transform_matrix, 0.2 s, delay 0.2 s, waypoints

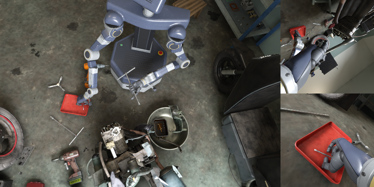R 471 -424 1, 14 5 -99, 28 -96 -1, 10, tips 18 29 107, 19 63 108, 6 43 68, -10 41 59, -22 40 54. L 417 -20 400, 58 -46 68, -47 50 73, 0, tips 54 -100 78, 23 -47 56, 5 -45 53, -12 -42 47, -29 -42 44. Base. Camera 930 -4 1641, -38 4 -92, -16 98 11
right matrix: 0.949 0.284 0.137 0.471 0.280 -0.959 0.047 -0.424 0.144 -0.006 -0.990 0.001; gripper: 0.010; thumb: 0.018 0.029 0.107; index: 0.019 0.063 0.108; middle: 0.006 0.043 0.068; ring: -0.010 0.041 0.059; little: -0.022 0.040 0.054
left matrix: 0.672 -0.467 0.576 0.417 0.737 0.499 -0.455 -0.020 -0.075 0.730 0.679 0.400; gripper: 0.000; thumb: 0.054 -0.100 0.078; index: 0.023 -0.047 0.056; middle: 0.005 -0.045 0.053; ring: -0.012 -0.042 0.047; little: -0.029 -0.042 0.044
base: 0.000 0.000 0.000

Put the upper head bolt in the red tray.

right matrix: 0.949 0.284 0.137 0.471 0.280 -0.959 0.047 -0.424 0.144 -0.006 -0.990 0.006; thumb: 0.018 0.029 0.106; index: 0.018 0.064 0.108; middle: 0.006 0.043 0.074; ring: -0.010 0.041 0.065; little: -0.021 0.040 0.057
left matrix: 0.671 -0.461 0.581 0.417 0.737 0.501 -0.454 -0.019 -0.081 0.732 0.676 0.400; index: 0.023 -0.049 0.055; middle: 0.005 -0.048 0.052; ring: -0.013 -0.045 0.046; little: -0.030 -0.044 0.043
